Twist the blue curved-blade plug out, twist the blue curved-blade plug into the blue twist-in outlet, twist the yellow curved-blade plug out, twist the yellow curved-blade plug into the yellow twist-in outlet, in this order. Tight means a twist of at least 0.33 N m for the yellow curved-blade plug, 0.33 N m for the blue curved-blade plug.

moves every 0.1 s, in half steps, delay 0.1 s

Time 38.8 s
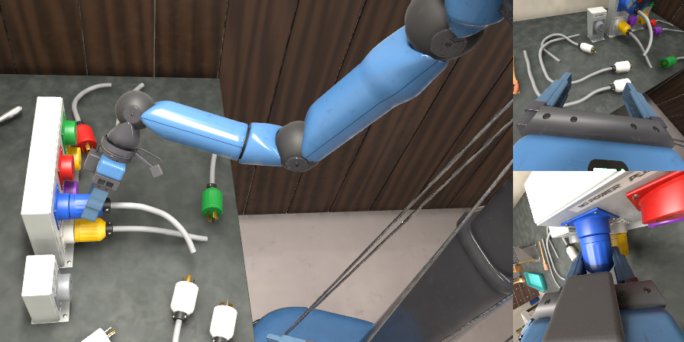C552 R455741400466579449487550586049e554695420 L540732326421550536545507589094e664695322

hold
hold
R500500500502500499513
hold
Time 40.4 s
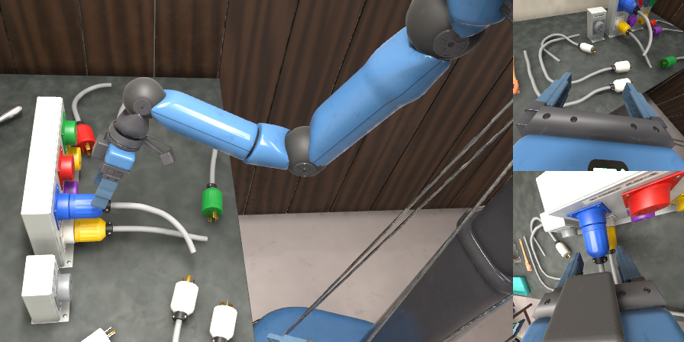C552 R460732405466589470488528595062e558697418 L540732326421550536545507589094e664695322

R507500490537500503500
R507500490537500505500
R507502490538502506500
R506502489537502507500
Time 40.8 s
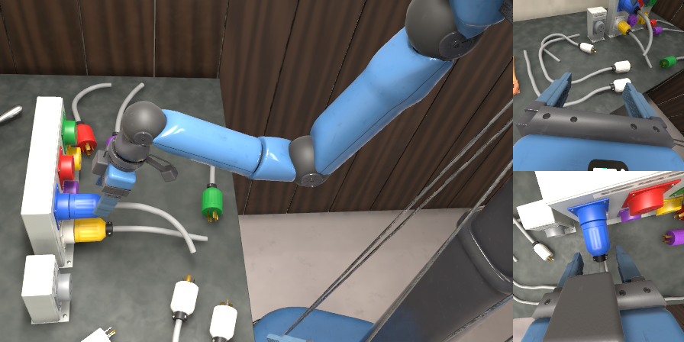C552 R461732403464593496488499599062e559697413 L540732326421550536545507589094e664695322

R504500485535500508500
R505498482537498509500
R508500474537498509500
R509504467536498510500
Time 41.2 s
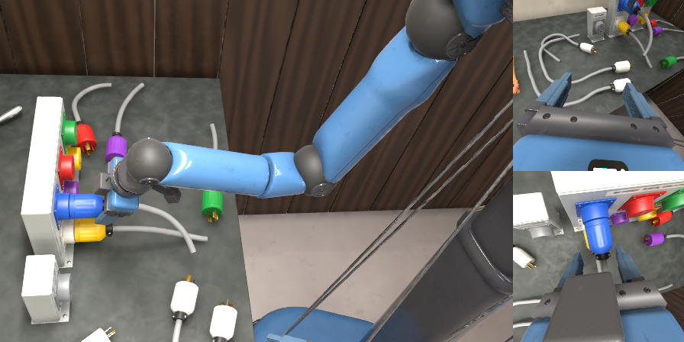C552 R463732399458588522488471595062e562698408 L540732326421550536545507589094e664695322

R510514460535498513500
R507526455535496513500
R502540457534494515500
R494556463531492519500
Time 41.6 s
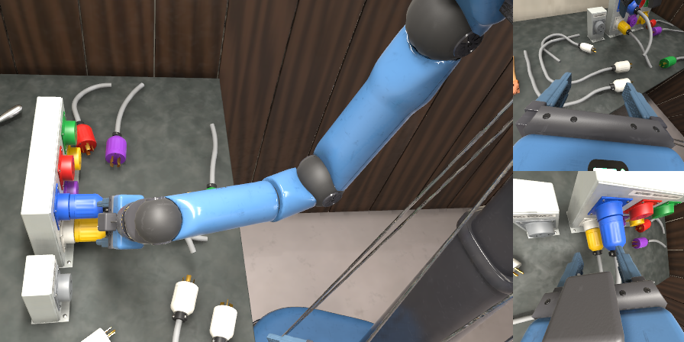C552 R464736390450575543490446583062e564698402 L540732326421550536545507589094e664695322

R484566479529488520500
R473566499528484518500
R471562518526482517500
R471552533526480517500
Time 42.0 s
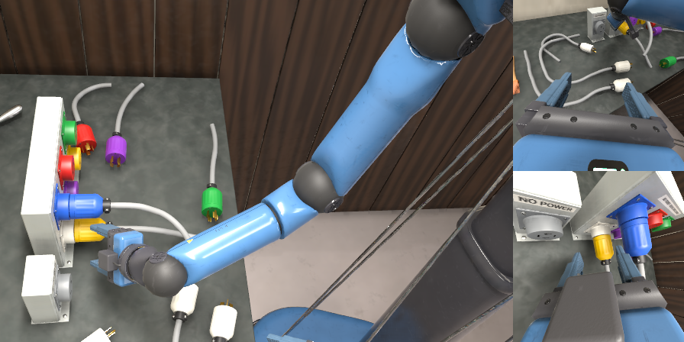C552 R460750387436556552492427568062e563697398 L540732326421550536545507589094e664695322

R476540547521480517500
R480532556513480514500
R486526555500486509500
R494522543483494501500
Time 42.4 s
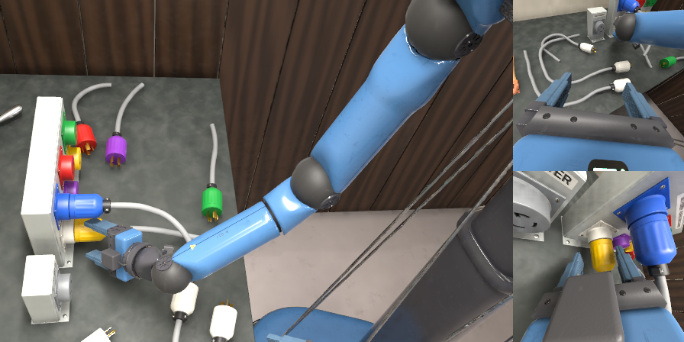C552 R455759397423541549491418556062e563697400 L540732326421550536545507589094e664695322

R497518530475498498500
R497512521479500499500
R498506514486500498500
R499504507
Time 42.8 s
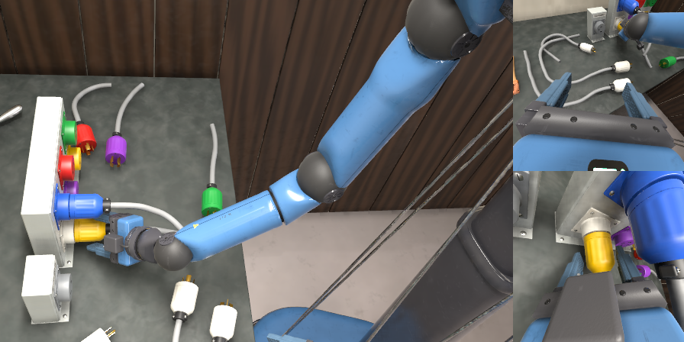C552 R454762403423548541490427568062e566699405 L540732326421550536545507589094e664695322

R500502504497500499500
hold
hold
R500500500
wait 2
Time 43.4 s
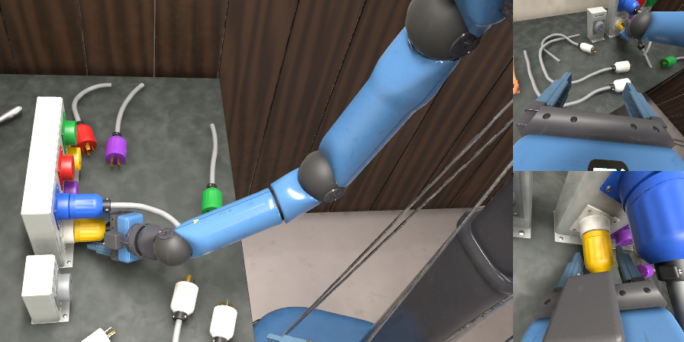C552 R454763404423550539489429570062e567699406 L540732326421550536545507589094e664695322

R500498500498500501460
R500498500498500501460
R500500500500500500460
R500500500
R500500500500500500460
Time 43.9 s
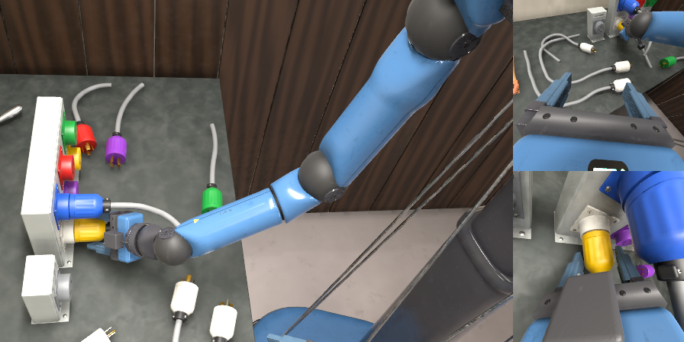C552 R454763404423550539490429570053e567699406 L540732326421550536545507589094e664695322

R500500500500500500490
R500500500502500499490
R501500502507500501490
R501498502512500503500
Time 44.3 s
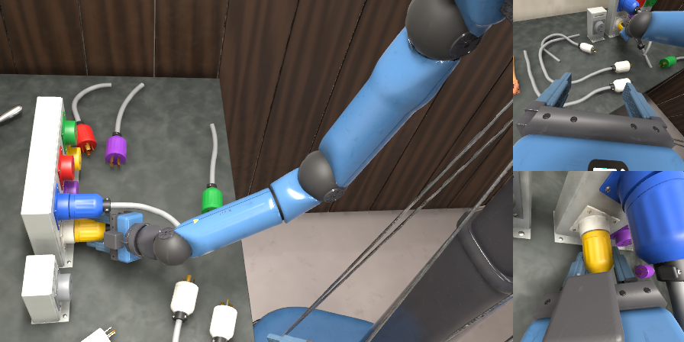C552 R454763404423550539490429570049e567699406 L540732326421550536545507589094e664695322

R501498502514500502500
R500498500513500500500
R500498500512500501500
R500498500509500500500
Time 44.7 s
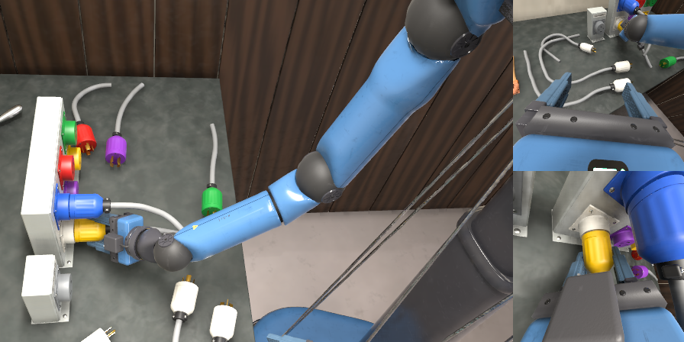C552 R454763404422546543491424564049e565699405 L540732326421550536545507589094e664695322

R500498500509500500500
R500498500510500502500
R500498500510500502500
R500498500510500502500
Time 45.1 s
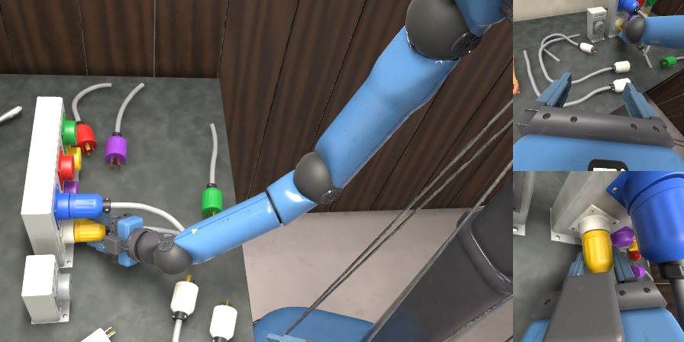C552 R454763404422544545491421561049e564698404 L540732326421550536545507589094e664695322

R500498500512500501500
R501496502513500500500
R501496502516500501500
R501498502517500503500
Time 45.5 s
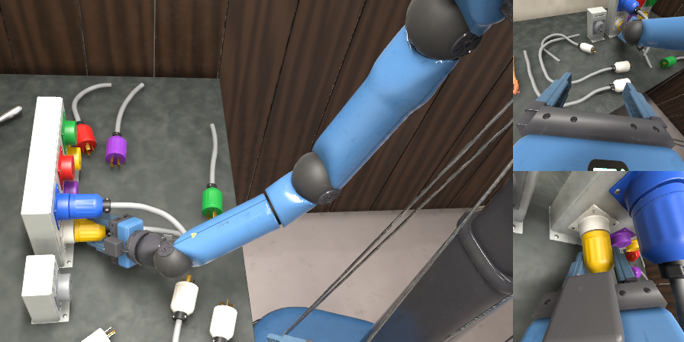C552 R454763404422541547491418556049e563698404 L540732326421550536545507589094e664695322

R500496500514500502500
R502498499512500501500
R502498499510500502500
R500498500509500500500
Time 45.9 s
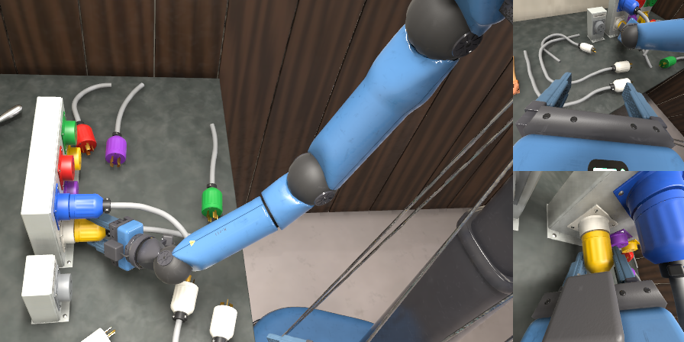C552 R454762404421535550493414550050e561697402 L540732326421550536545507589094e664695322

R500498500509500500500
R500498500509500500500
R500498500509500500500
R501498502510500502500
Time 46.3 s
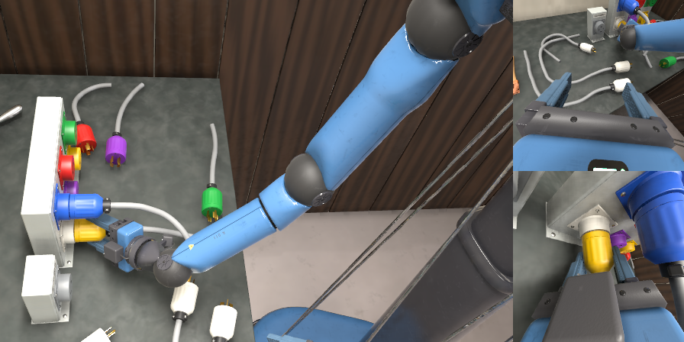C552 R454762404421533552493411546049e559696401 L540732326421550536545507589094e664695322

R501498502510500502500
R501498502512500501500
R501498502516500501500
R500496500519500502500
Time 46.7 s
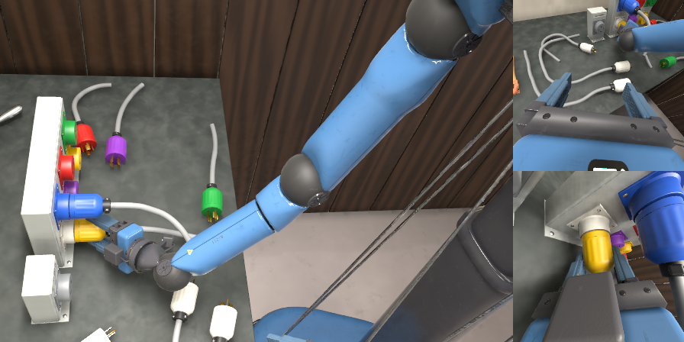C552 R454762404421529554494408540050e557695399 L540732326421550536545507589094e664695322

R502498499
R502498499504500500500
hold
hold
R500498500503500501510
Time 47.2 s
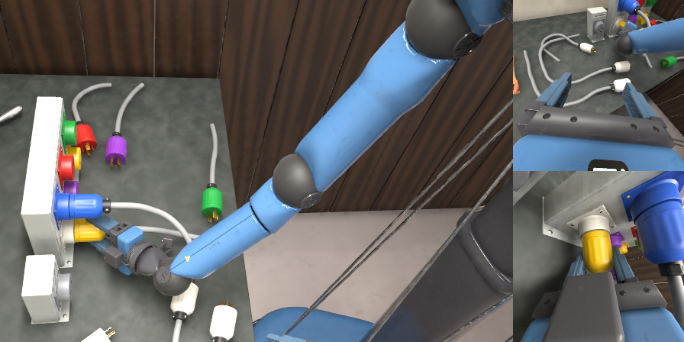C552 R454762404421524556495406534049e553693397 L540732326421550536545507589094e664695322

R500498500503500501507
hold
hold
hold
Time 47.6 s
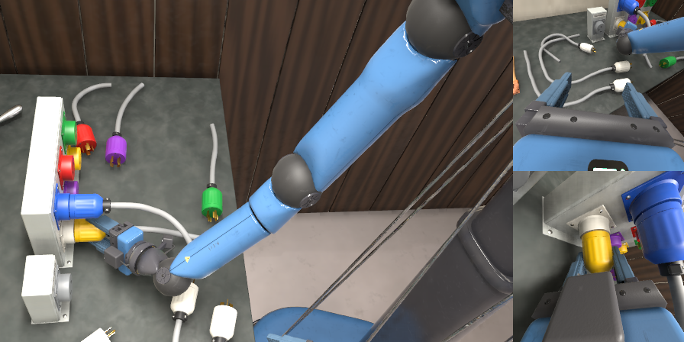C552 R454762404421524556495406534055e552692397 L540732326421550536545507589094e664695322

hold
R503500501492500497500
R502502499476500496500
R502504499465500496500
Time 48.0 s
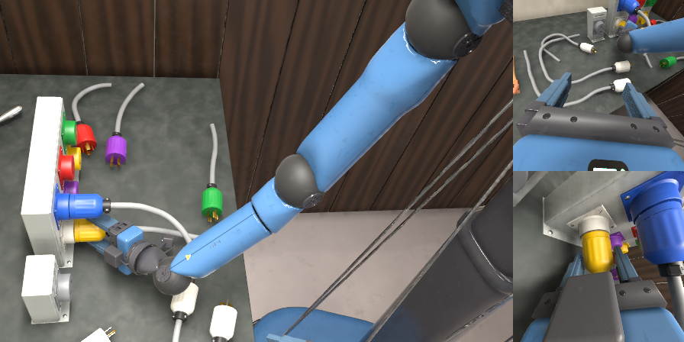C552 R454762404421528555494408538056e554693398 L540732326421550536545507589094e664695322

R500502500463500495500
R500502500464500495500
R499502498470500497500
R499500498479500497500
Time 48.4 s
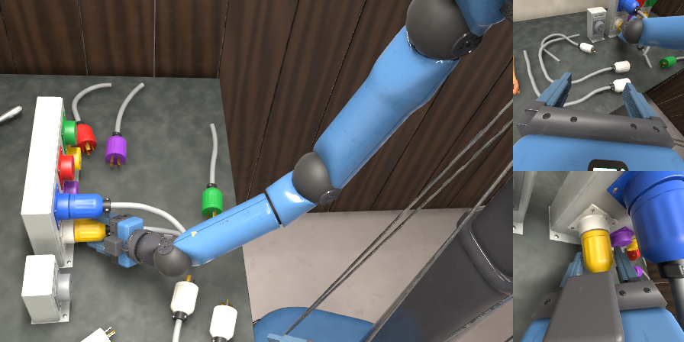C552 R454762404422544545491421561056e563698404 L540732326421550536545507589094e664695322

hold
hold
hold
hold
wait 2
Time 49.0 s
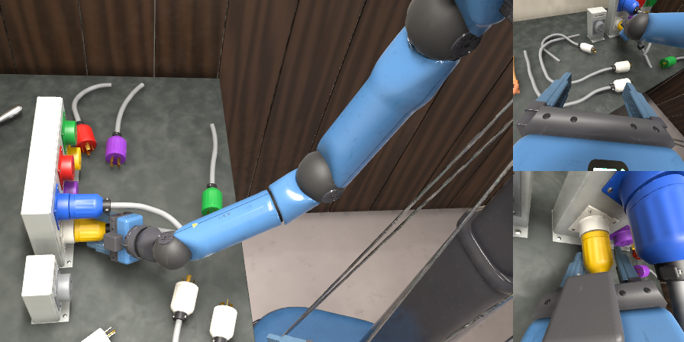C552 R454763404423548542490426566056e566699405 L540732326421550536545507589094e664695322

hold
R500500500498500501460
R500500500498500501460
R501500502500500500460
hold
R501500502500500500460
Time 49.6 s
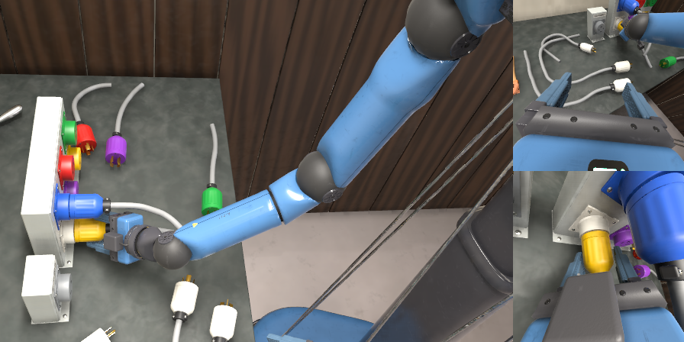C552 R454763404423548542490426567050e566699405 L540732326421550536545507589094e664695322

R500498500500500500490
R500498500503500501490
R500498500507500501490
R500498500509500500500
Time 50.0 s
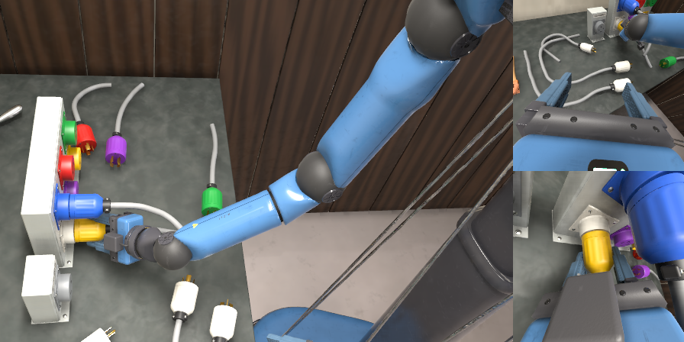C552 R454763404423547542491425566049e566699405 L540732326421550536545507589094e664695322

R501500502509500500500
R501500502507500501500
R500498500507500501500
R500498500510500502500
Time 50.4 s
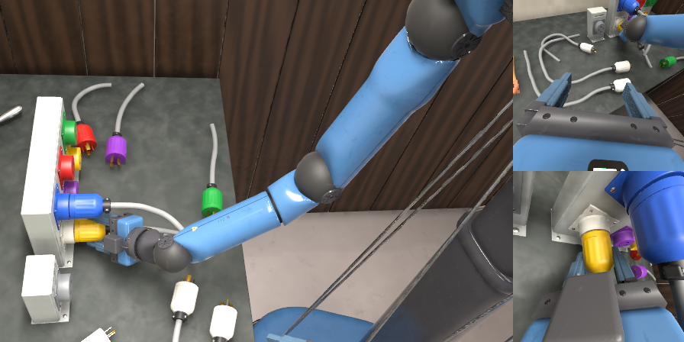C552 R454763404422545544491423563049e565698405 L540732326421550536545507589094e664695322

R500498500510500502500
R500498500510500502500
R500498500510500502500
R500498500510500502500
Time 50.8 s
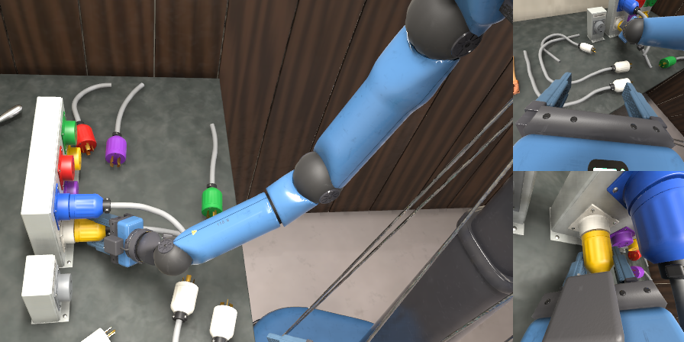C552 R454763404422543546491420560049e564698404 L540732326421550536545507589094e664695322

R500498500512500501500
R500498500512502501500
R500496500514502502500
R500496500514500502500
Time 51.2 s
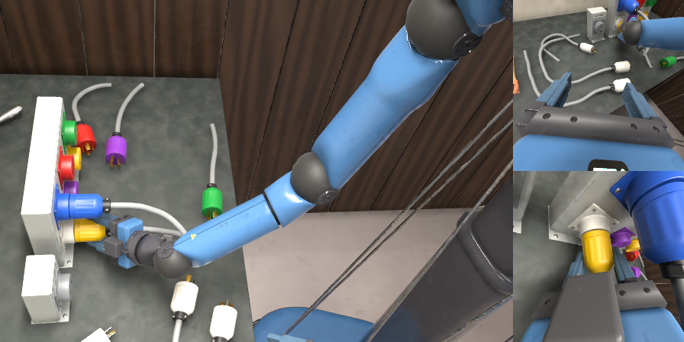C552 R454763404422540548492417556049e562698403 L540732326421550536545507589094e664695322

R500498500512500503500
R500498500512500501500
R500498500509500500500
R500498500509500500500
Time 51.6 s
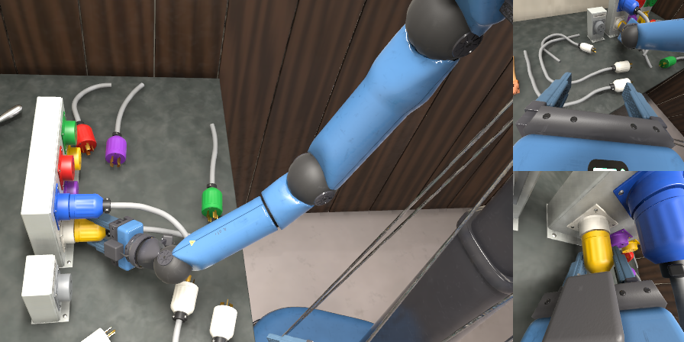C552 R454762404421536550493414550049e561697402 L540732326421550536545507589094e664695322

R500498500510500502500
R500498500510500502500
R502498499507500501500
R502498499507500501500
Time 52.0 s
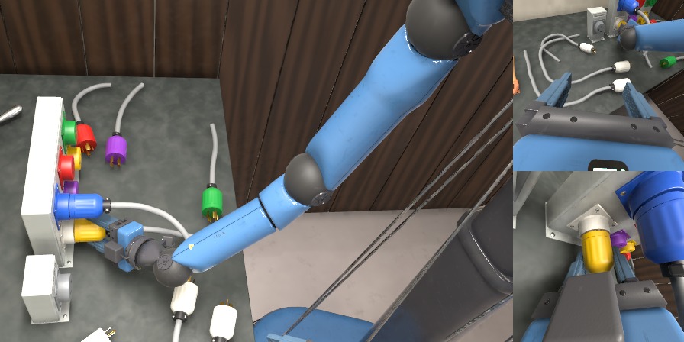C552 R454762404421533552493412546049e559696401 L540732326421550536545507589094e664695322

R500498500509500500500
R500498500509500500500
R500498500510500502500
R500498500512500503500
